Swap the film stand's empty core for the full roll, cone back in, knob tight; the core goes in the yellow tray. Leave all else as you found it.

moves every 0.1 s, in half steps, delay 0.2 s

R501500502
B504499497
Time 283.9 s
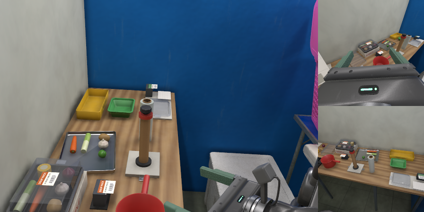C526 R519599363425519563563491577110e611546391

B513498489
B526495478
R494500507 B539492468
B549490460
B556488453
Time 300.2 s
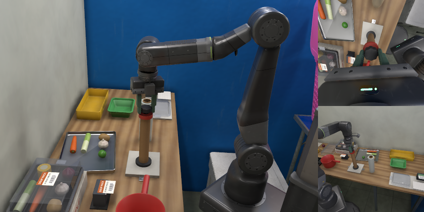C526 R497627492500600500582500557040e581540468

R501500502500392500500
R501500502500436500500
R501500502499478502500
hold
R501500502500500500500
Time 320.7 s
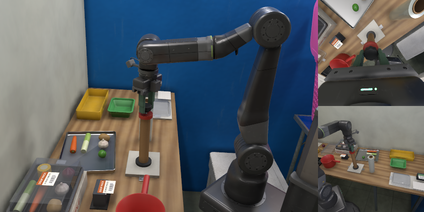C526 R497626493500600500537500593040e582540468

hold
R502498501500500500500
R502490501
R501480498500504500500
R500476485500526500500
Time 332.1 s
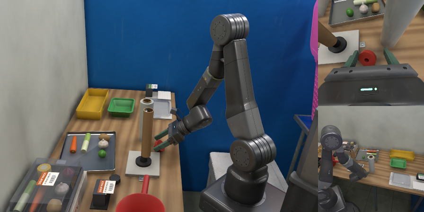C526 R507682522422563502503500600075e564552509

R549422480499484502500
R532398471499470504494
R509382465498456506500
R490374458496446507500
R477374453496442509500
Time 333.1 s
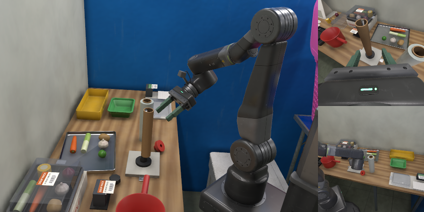C526 R508635501432552448440500580064e586540474

R456528462
R469520475500500500494
R485510486
hold
R500500500499500502494
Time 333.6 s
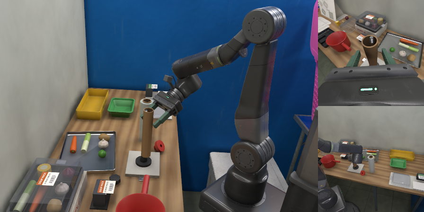C526 R498639492433550445437500577063e581541477

hold
R500500500500500500494
hold
R502498499500498500494
hold
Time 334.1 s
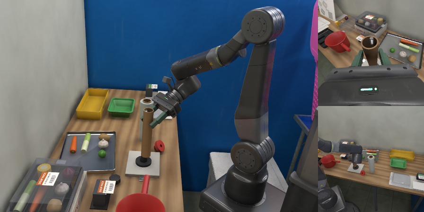C526 R497639492433550445437500577046e581541477

R500500500500500500494
hold
R500500500500500500494
hold
hold
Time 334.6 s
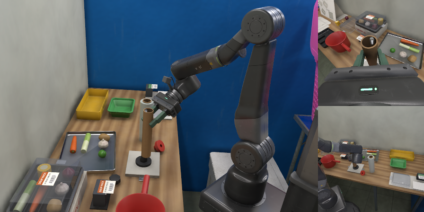C526 R497639492433550445436500577037e581541477

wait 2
R492482498500500500504
R484462498
R488434497
R496410499
R502394499
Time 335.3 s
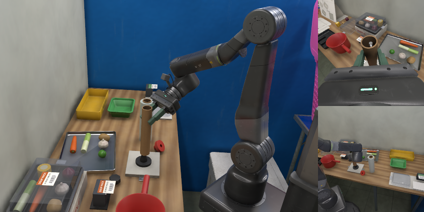C526 R495634491434550444436500577036e585540473

R502390499
R500388500
R500388500
R500388500
R497394505502500501500
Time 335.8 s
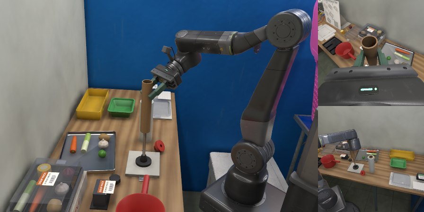C526 R495602491434550445436500577036e598540462

R481420534515502498500
R463456569529502491500
R448492594537502487500
R443516605543500486500
R443532607545498487500
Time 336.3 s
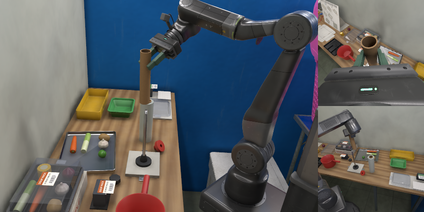C526 R490584501436561453437492577036e594540466

R445542607545496487500
R446552604545494485500
R449558600545492485500
R452562597543490486500
R454566595543488486500
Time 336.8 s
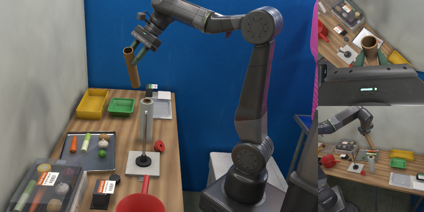C526 R475594530447583481431471566036e573542479

R455572594541484486500
R456574590540482484500
R456578588539482485500
R459580584539480485500
R462582581537480485500
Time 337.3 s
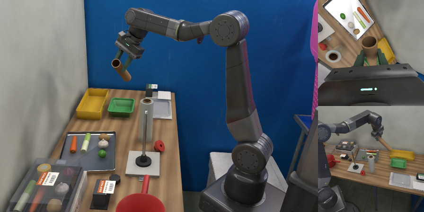C526 R462613555460591507419461543036e553550491

R463584579535480484500
R461588577533478486500
R464590573531478485500
R465592571529478485500
R466590567528476487500
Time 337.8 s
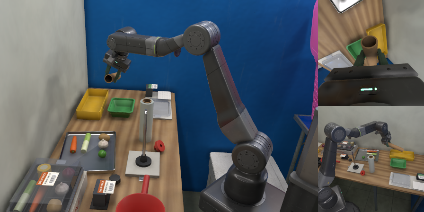C526 R451635577469591529408464514036e535563501

R469586562526478488500
R475574555523482490500
R483554539517486492500
R489532524512490495500
R497514510
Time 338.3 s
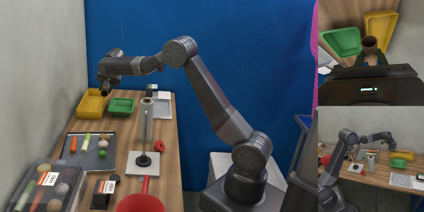C526 R441658594473585545404476488036e522577510

hold
hold
hold
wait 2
R471510499501506496500
R438526498502512494500
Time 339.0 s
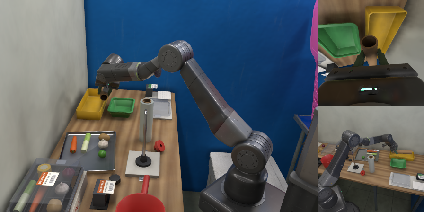C526 R441660596473584546404477486036e521579511

R420554498502514492500
R426572497502514494500
R455580497
R486574498
R502552501
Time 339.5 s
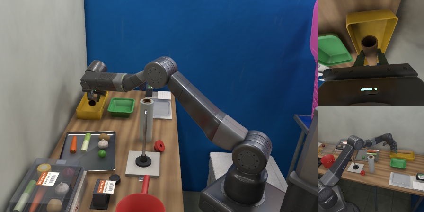C526 R424676595483585549402483496036e505603512

R504532499500500500512
R502512499
R502502501
hold
hold
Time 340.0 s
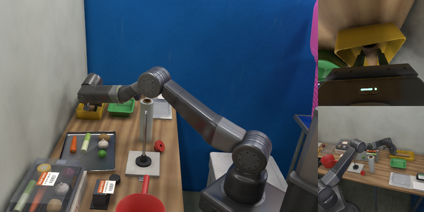C526 R423684595483585549402483496041e503606513

hold
hold
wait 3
R504496499
hold
hold
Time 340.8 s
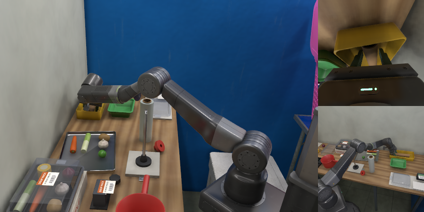C526 R424684595483585549402483496048e504606513

R502498501
hold
R503494497
R508474486
R513448473
R523420459497504503500
R536406451492508508540
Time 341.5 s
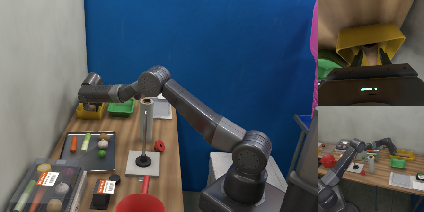C526 R425679592483585550402483496048e505600511

R553402456481516516500
R569406466471524523532
R577408473468528527500
R580410471468530529530
R581416466466534528500
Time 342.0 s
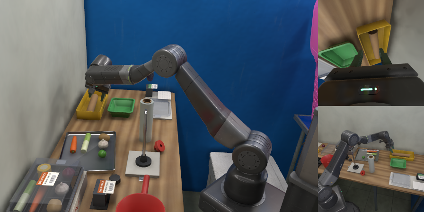C526 R439654582475590537407468517079e523574505

R585422460463536530500
R587430453465538532500
R592438448465540532500
R594446442463540532500
R595456438463542532500
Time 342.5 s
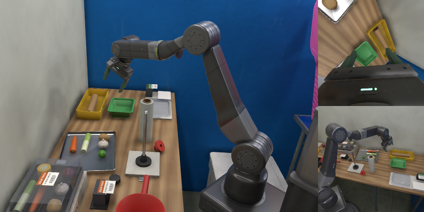C526 R462634571458589519432455557088e549553497

R593468436464546534500
R594478434465546532500
R592492433465546532500
R590508433465546532500
R589524430465546530500
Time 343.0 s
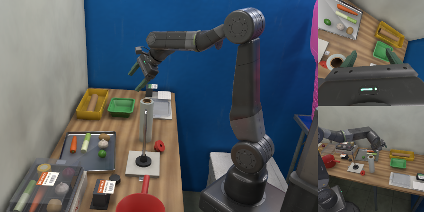C526 R485626555440579513472464589088e577541480

R586536434466546528500
R576540439471542525500
R565538449476536521500
R545528464482524514500
R525516482490514508500
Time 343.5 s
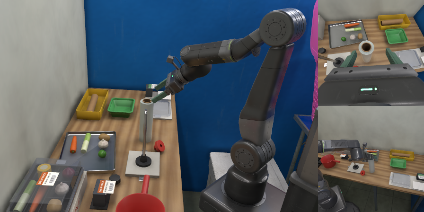C526 R509635536426564521522494597088e595540464

R510508492495506505500
R505504495
hold
hold
hold
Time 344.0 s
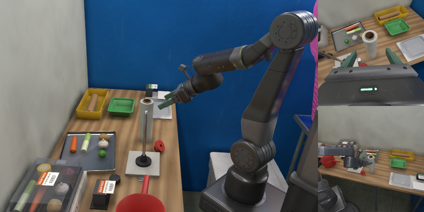C526 R513638534425562522528500596088e597540461

hold
hold
R498502499
hold
R498502499
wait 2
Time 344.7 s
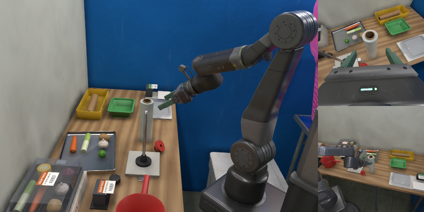C526 R512638534425562522528500596088e597540462

R482518506
R462536511
R448550515
R446552517
R446552515
R451548514
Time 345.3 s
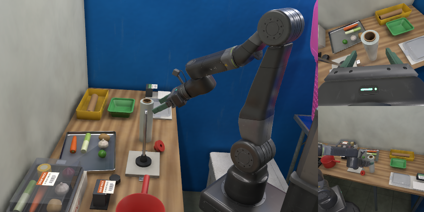C526 R504646536425562522528500596088e585540475

R462536513
R473524507500500500492
R487512503
hold
hold
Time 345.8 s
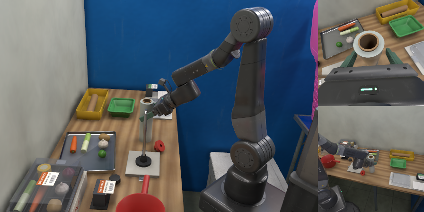C526 R493657539425562522528500596088e573543486

R502498499500500500492
hold
R501500498500500500492
hold
R501500498500500500492
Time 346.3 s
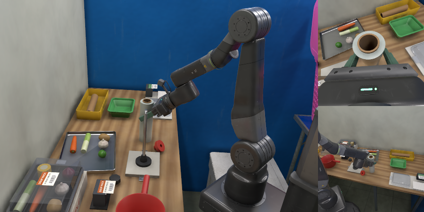C526 R493657539425562522528500596064e574543486

hold
R502498499500500500492
hold
hold
R500498500
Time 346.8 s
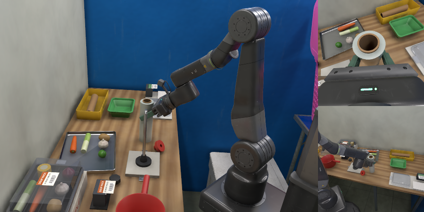C526 R493657539425562522528500596057e574543485

hold
hold
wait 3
R502498499
hold
hold
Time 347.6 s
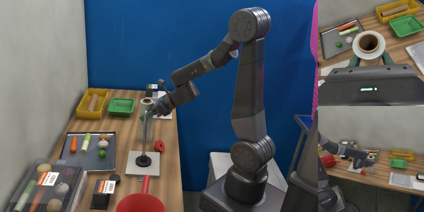C526 R493657539425562522528500596057e574543485

hold
R502490499
R501476498
R501444490499494502500
R501412482499486502500
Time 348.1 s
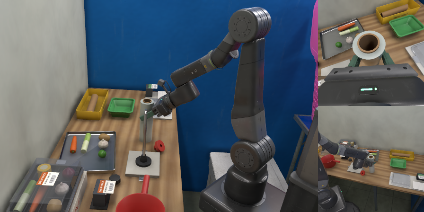C526 R493656539425562522528500596057e575542484

R502396468502474501500
R501394459502466501500
R500394454500464500500
R500394454499462502500
R500394454499462502500
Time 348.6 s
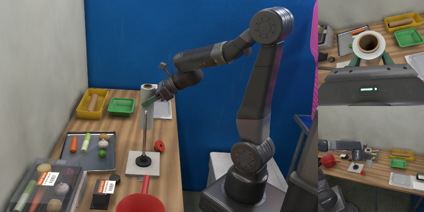C526 R493629530422563503504500600057e590540469

R500394454501462502500
R499396448501460502500
R501400440499458502500
R501412424499456502500
R501428409499456502500
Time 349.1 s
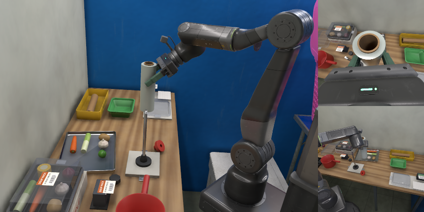C526 R493604518425563479472500596057e597540463

R501450403499458502500
R502468405499462502500
R501482426499472502500
R500492452498482501500
R500498477
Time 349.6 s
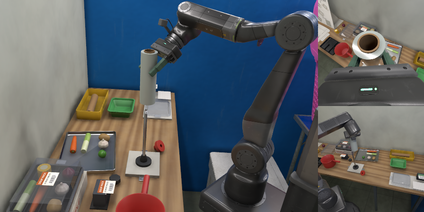C526 R494590493438563452439500579057e601540461

hold
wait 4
R500498500
hold
hold
hold
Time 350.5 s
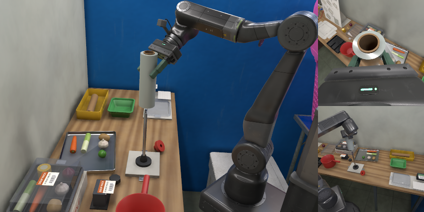C526 R494590490440562449436500577057e601540461

R498526499
R496556499
R499582498
R502596499
R502604501
R501606502
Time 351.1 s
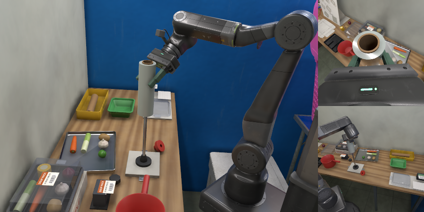C526 R493607490440562449436500577057e598540464

R502606501
R502604501
R502596501
R504584501
R504562499
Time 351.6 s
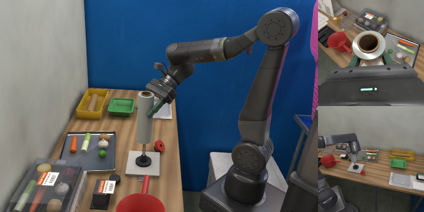C526 R493636490440562449436500577057e584540472

R502540499
R502528499
R502524501
R502520501
R502520501500500500530
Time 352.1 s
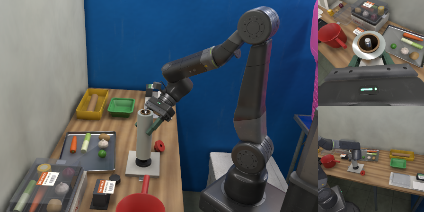C526 R493648490440562449436500577057e576541478

hold
hold
hold
hold
hold
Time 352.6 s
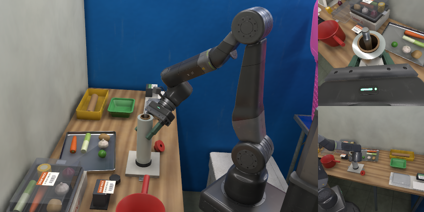C526 R493651490440562449436500577057e574542480

R501500498
hold
hold
R502500501
hold
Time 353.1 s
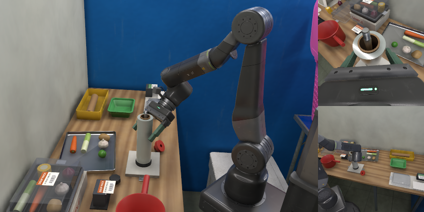C526 R493651490440562449436500577087e574542480

hold
hold
hold
hold
hold
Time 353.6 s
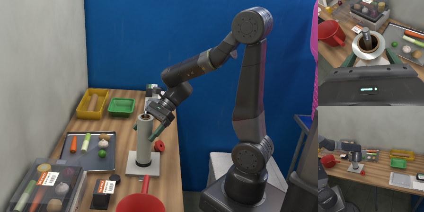C526 R493651490440562449436500577087e574542480

R519480515
R539464531500502500500
R558462546502512499500
R568478555504524493492
R565520552503546488500
R554564545503564488494
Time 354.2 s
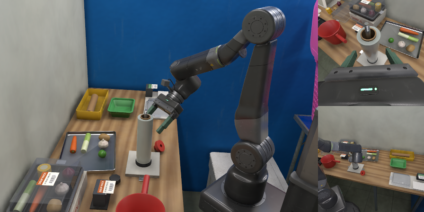C526 R506645501436565459447501585087e584540474

R551584542504574491500
R551584542503574495500
R549576540502570499500
R545568535501562502496
R533548523501542502500
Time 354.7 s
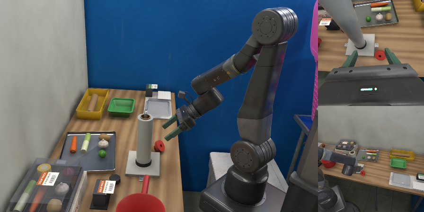C526 R518664511427568502503501600081e586540474

R521528516501526502500
R511512507502514501500
R503506503
hold
R500500500499500502500
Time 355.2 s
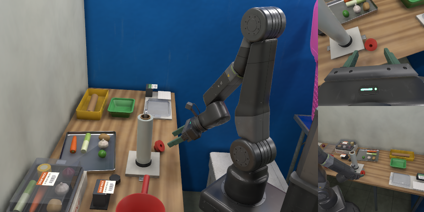C526 R524671515429567520527500596078e582541483

hold
hold
R481518503500504500500
R463534507500506500500
R455542513500506500500
